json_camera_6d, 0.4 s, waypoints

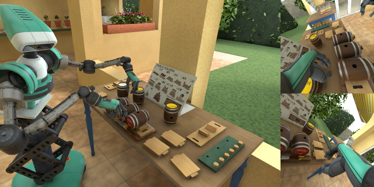R -112 124 938, 31 86 41, 95 -31 -5, 28, tips 15 25 125, 23 68 125, 6 68 125, -10 40 66, -21 39 60. L -71 -18 1277, -24 93 27, -82 -34 46, 16, tips 15 -31 124, 24 -62 125, 6 -62 125, -10 -40 66, -21 -39 60. Base. Camera 712, 2 -90 -44
{"right": {"position": [-0.112, 0.124, 0.938], "rotation": [-0.084, -0.403, 0.912, 0.948, -0.314, -0.051], "gripper": 0.028, "thumb": [0.015, 0.025, 0.125], "index": [0.023, 0.068, 0.125], "middle": [0.006, 0.068, 0.125], "ring": [-0.010, 0.040, 0.066], "little": [-0.021, 0.039, 0.060]}, "left": {"position": [-0.071, -0.018, 1.277], "rotation": [-0.519, 0.118, -0.847, -0.822, -0.341, 0.456], "gripper": 0.016, "thumb": [0.015, -0.031, 0.124], "index": [0.024, -0.062, 0.125], "middle": [0.006, -0.062, 0.125], "ring": [-0.010, -0.040, 0.066], "little": [-0.021, -0.039, 0.060]}, "base": [0.000, 0.000, 0.000]}

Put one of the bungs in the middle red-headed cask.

{"right": {"position": [-0.110, 0.140, 0.934], "rotation": [-0.165, -0.336, 0.927, 0.934, -0.356, 0.037], "gripper": 0.029, "thumb": [0.015, 0.025, 0.125], "index": [0.023, 0.068, 0.125], "middle": [0.006, 0.068, 0.125], "ring": [-0.010, 0.040, 0.066], "little": [-0.021, 0.040, 0.059]}, "left": {"position": [-0.071, -0.018, 1.277], "rotation": [-0.519, 0.118, -0.846, -0.822, -0.341, 0.456], "gripper": 0.016, "thumb": [0.015, -0.031, 0.124], "index": [0.023, -0.062, 0.125], "middle": [0.006, -0.063, 0.125], "ring": [-0.010, -0.040, 0.066], "little": [-0.021, -0.039, 0.060]}, "base": [0.000, 0.000, 0.000]}
